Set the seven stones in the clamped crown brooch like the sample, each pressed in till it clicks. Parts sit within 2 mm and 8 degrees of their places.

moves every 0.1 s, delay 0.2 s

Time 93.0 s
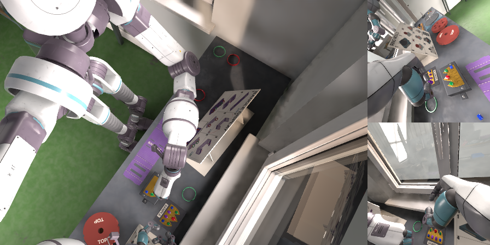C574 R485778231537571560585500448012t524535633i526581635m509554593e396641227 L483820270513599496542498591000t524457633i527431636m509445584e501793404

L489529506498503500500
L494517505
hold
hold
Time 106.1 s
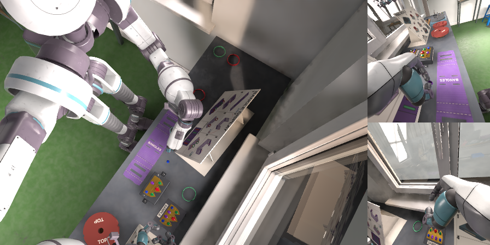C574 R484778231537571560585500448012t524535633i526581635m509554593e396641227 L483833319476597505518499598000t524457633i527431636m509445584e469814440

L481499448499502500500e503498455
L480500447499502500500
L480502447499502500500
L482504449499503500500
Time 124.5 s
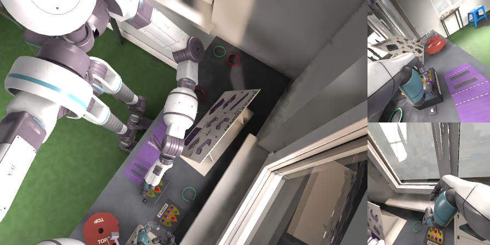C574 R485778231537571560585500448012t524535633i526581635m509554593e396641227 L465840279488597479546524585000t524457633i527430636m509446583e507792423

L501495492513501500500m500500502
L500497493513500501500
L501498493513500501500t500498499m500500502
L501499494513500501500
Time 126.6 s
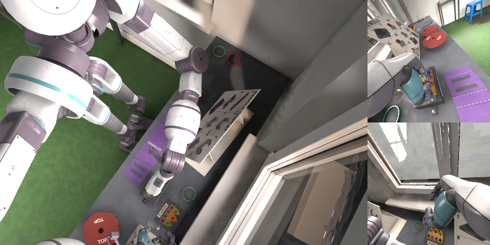C574 R485778231537571560585500448012t524535633i526581635m509554593e396641227 L465840276486599506543501590000t524457633i527431635m509445585e510785406

Lt500501500i500499500
L501502501
L501501502t500501500i500498501
L500500501t500502500
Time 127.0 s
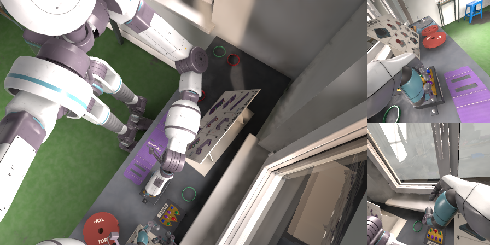C574 R485778231537571560585500448012t524535633i526581635m509554593e396641227 L465841276485599506543501590000t524458633i527431634m509445585e510785406

L500498501t500503500i499496501
L500495500t500502500
L500492500t501500500i499497500
L500490499i500498500m500500504
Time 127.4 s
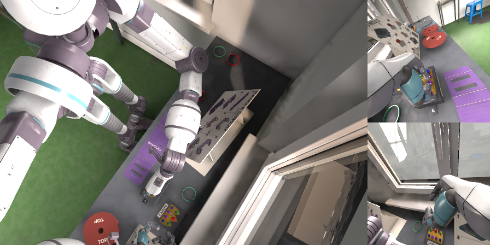C574 R485778231537571560585500448012t524535633i526581635m509554593e396641227 L465840276486599506543500590002t524460633i527429635m509445585e511785406

L500491500t500499500m500501506
L500494500t500499500m500500506
Lm500500504
hold
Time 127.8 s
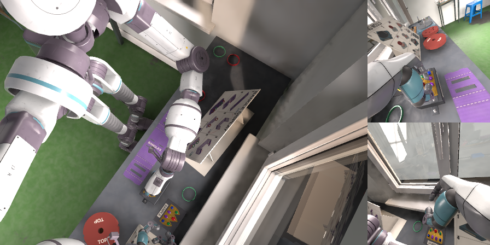C574 R485778231537571560585500448012t524535633i526581635m509554593e396641227 L465837276486599506543500590004t524460633i527425636m509446588e512784406

hold
hold
Lm500500501
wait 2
L501500503500496500500t500503500i500497500
L502500506500491500500t500505500i499494500
L504500509500487499500
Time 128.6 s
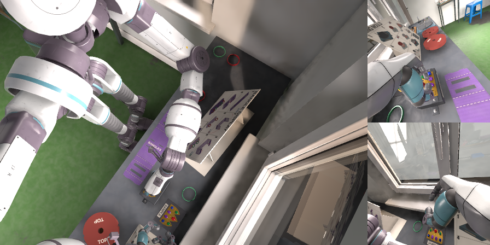C574 R485778231537571560585500448012t524535633i526581635m509554593e396641227 L465836276486599507543500590004t524459633i527425636m509446593e512784407

L505500510500484499500
L504500512500482499500
L503500512500481499500
L504500512500480499500
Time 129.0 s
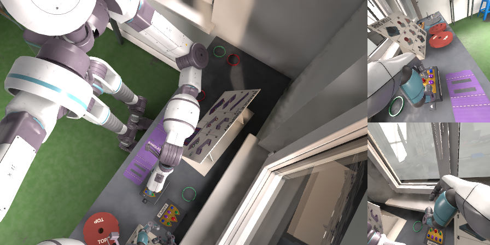C574 R485778231537571560585500448012t524535633i526581635m509554593e396641227 L467836279485599504527500596011t524464633i526419636m509446593e510787413

L504500511500480499500
L504501512500481499500
L504500512500481499500
L504501512500480498500
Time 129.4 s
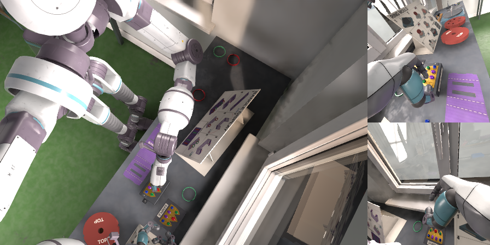C574 R485778231537571560585500448012t524535633i526581635m509554593e396641227 L469836284485599499495500600011t524464633i526419636m509446593e502796424

L503502511501480498500
L502502511501481498500
L502502511501481498500e479514507
L503503511501480498500e478513505
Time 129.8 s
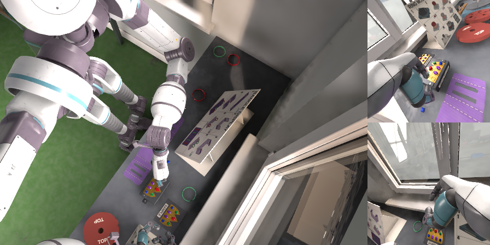C574 R485778231537571560585500448012t524535633i526581635m509554593e396641227 L471836289487599495466500594011t524464633i526419636m509446593e492803429

L503503511501480497500
L503504511502481497500
L502505511502481497500
L502505511502481497500
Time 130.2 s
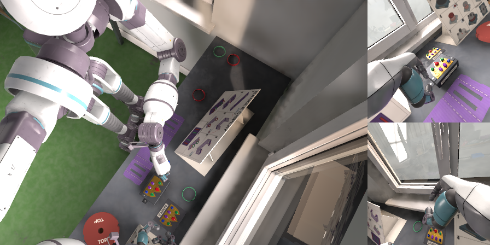C574 R485778231537571560585500448012t524535633i526581635m509554593e396641227 L473837293490599493444500583011t524464633i526419636m509446593e485807431

L502505511503481498500e478510495
L503506511503480498500e479509493
L503507511503480497500e478508492
L502507511504481497500
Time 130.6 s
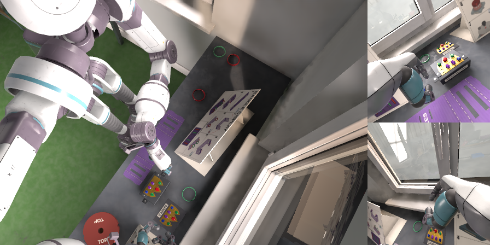C574 R485778231537571560585500448012t524535633i526581635m509554593e396641227 L474838298494600493423500564011t524464633i526419636m509446593e475812431

L502507510504481498500
L502508510504481498500
L502508508504482498500
L502507506504486498500e487503487
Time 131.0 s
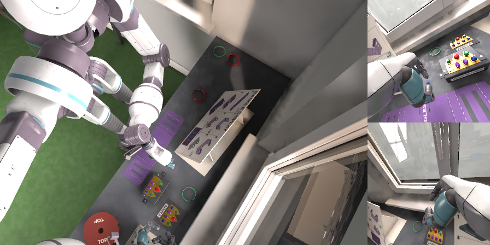C574 R485778231537571560585500448012t524535633i526581635m509554593e396641227 L476841304498600496407499536011t524464633i526419636m509446593e463816428

L501506503503489499500e492501489
hold
L500501500501498500500
hold
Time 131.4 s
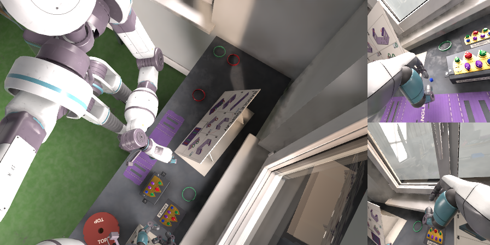C574 R485778231537571560585500447012t524535633i526581635m509554593e396641227 L477844306500600499402500518011t524464633i526419636m509446593e459817425

hold
hold
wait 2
L507504497
L513507495500499499500
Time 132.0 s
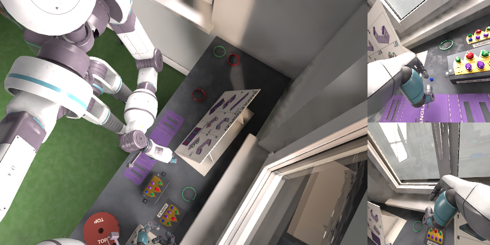C574 R485778231537571560585500448012t524535633i526581635m509554593e396641227 L477844306500600500401500517011t524464633i526419636m509446593e459817424

L517509496
L515510498500499500500
L511512500
L505513501
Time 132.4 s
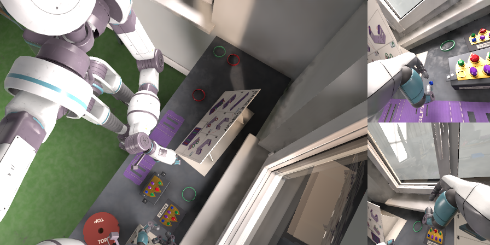C574 R485778231537571560585500448012t524535633i526581635m509554593e396641227 L483848305500600500401500515011t524464633i526419636m509446593e460817423

L502512501
L500510501e501500502
L500506500
hold
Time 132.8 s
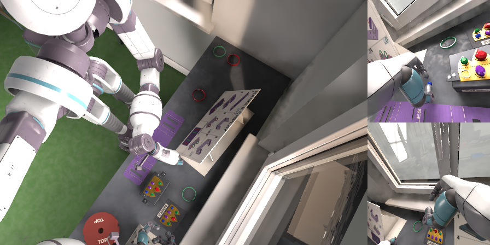C574 R485778231537571560585500448012t524535633i526581635m509554593e396641227 L484853305500600500401500515011t524464633i526419636m509446593e460817424

hold
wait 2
L498499501t500495500i500503500
L497497501t500494500i501505500
L497498500
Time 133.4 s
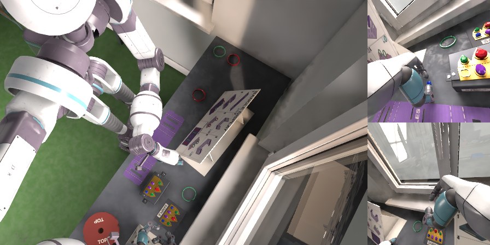C574 R485778231537571560585500448012t524535633i526581635m509554593e396641227 L484853305500600500401500515011t524464633i526419635m509446593e461817424

Li501505500
Li500505500
Lt500498500i500505500
Lt500497500i500505500
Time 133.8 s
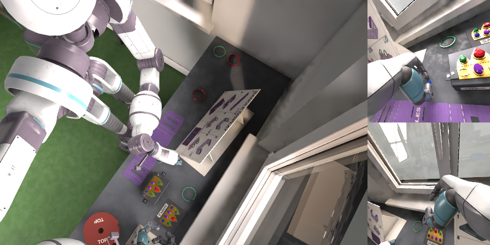C574 R485778231537571560585500448012t524535633i526581635m509554593e396641227 L483852305500600500401500515003t524458633i527425635m509446593e460817424

Lt500496500i501505500
Lt500500499i500501499
Lt500498498i500502498m500500498
Lm500501496
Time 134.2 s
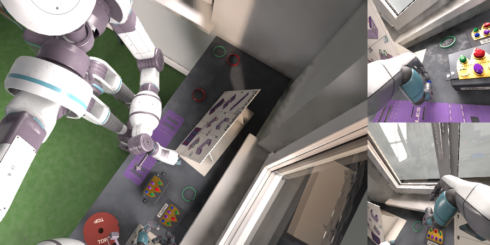C574 R485778231537571560585500448012t524535633i526581635m509554593e396641227 L483852305500600500401500515000t524457634i527430636m509446593e460817424

Lt501496499i501503499
Li501504499m500500496
Lt501496498i501504498m500500496
Lt501495498i501505498m500500496
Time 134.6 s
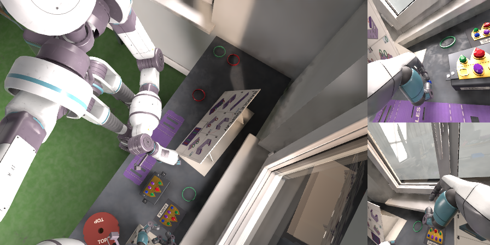C574 R485778231537571560585500448012t524535633i526581635m509554593e396641227 L483852305500600500401500515000t524456633i527430635m509446589e460817424

Li501506497m500500496
L500499500t500495498m500500496
L500494497t500496498i500504498m500500496
L499487493500502500500m500499497
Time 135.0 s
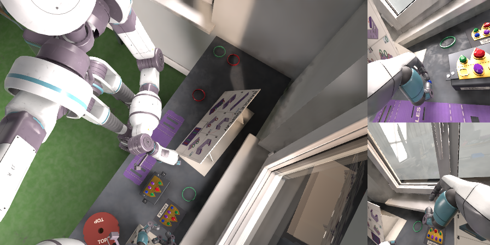C574 R485778231537571560585500448012t524535633i526581635m509554593e396641227 L483852305500600500401500515000t525456633i528430635m509446584e460817424

L495479488500505500500t500497499
L491474483500509500500i500503499m500499500e510496487
L486472478499512501500m500500501e513495484
L482473475499514501500m500500502
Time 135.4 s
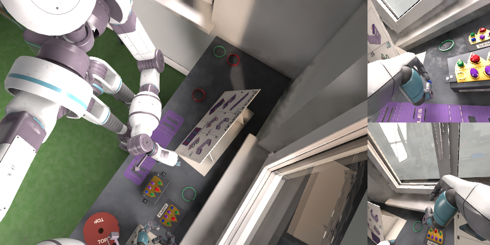C574 R485778231537571560585500448012t524535633i526581635m509554593e396641227 L482846301500600500402500520000t524457633i527430635m509445581e462816420

L480479473500514500500t500498499m500500503
L481486474500513500500
L485497478501509500500m500500502e505495484
L491504483500506500500e512493488
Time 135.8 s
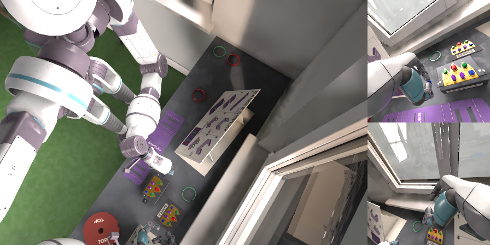C574 R485778231537571560585500448012t524535633i526581635m509554593e397641227 L474836291500600500408500539000t524456633i527430636m509445583e465814412

L495505491500503500500e511495494
hold
hold
hold
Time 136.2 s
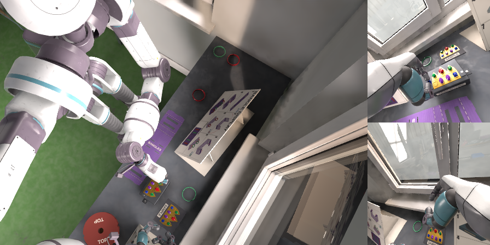C574 R485778231537571560585500448012t524535633i526581635m509554593e396641227 L471836285501600501411500546000t524457633i527430636m509445584e469812408

L500500500
hold
hold
L498502496e503498496
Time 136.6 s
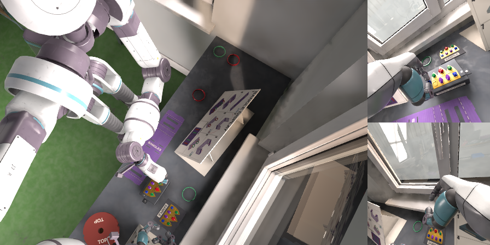C574 R485778231537571560585500448012t524535633i526581635m509554593e396641227 L471836285500600500411500546000t524457633i527430636m509445584e469812408

L496504492e507496493
L497507493e510495494
L499508497e511495499
L500508500e511495501
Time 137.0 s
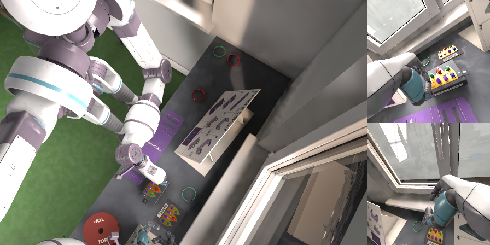C574 R485778231537571560585500448012t524535633i526581635m509554593e396641227 L470838283501600500411500546000t524457633i527430636m509445584e471810406

L501505500e511496501
L500503500e507498501
L500502500500500501500
hold
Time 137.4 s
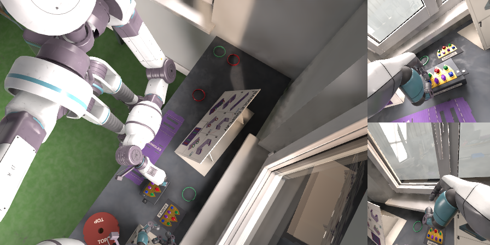C574 R485778231537571560585500448012t524535633i526581635m509554593e396641227 L470840283501600500411501546000t524457633i527430636m509445584e475809406

L500502499t500498499i500501499m500500501
Lt500499500i500500499m500500501
L499501500t500500499i500499500m500500499
Lt500501500m500500499
